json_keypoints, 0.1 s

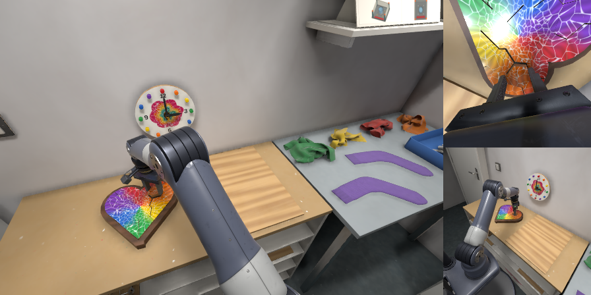R 609 208 64, -1 -1 -100, 61 79 -1, 48. Base. Camera 23 126 709, 73 -26 -63, -34 -94 0
{"arm": {"points": [610.1, 208.5, 184.5, 588.4, 180.7, 64.8, 630.2, 234.7, 64.1]}, "base": [0.0, 0.0, 0.000]}

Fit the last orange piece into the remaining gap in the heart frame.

{"arm": {"points": [610.6, 208.0, 180.4, 591.9, 184.1, 60.6, 627.7, 230.3, 60.1]}, "base": [0.0, -0.1, 0.000]}
